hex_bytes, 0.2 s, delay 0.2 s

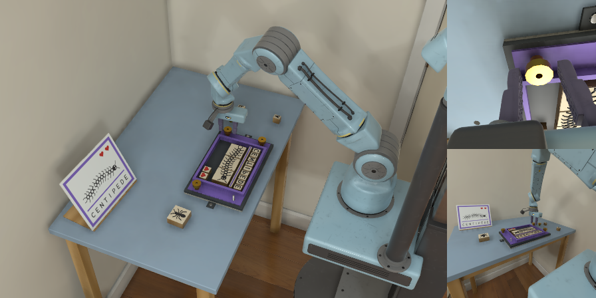R -3 1281 1343, 0 100 0, 95 0 -30, 35. Base. Camera 1331, 0 72 70, 100 0 0

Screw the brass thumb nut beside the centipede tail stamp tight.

7AB80A80380B8042D481C800800800
